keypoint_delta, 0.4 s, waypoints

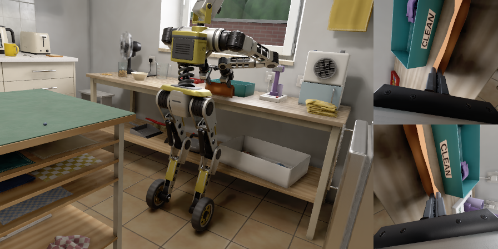R 313 254 1913, 37 73 58, 39 -69 61, 2. L 182 254 1996, 37 73 57, -33 68 -65, 2. Base. Camera 1121, 2 28 96, 100 -8 0

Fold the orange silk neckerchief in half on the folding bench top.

R511510519522460534516461523 L511510518520466531519452529
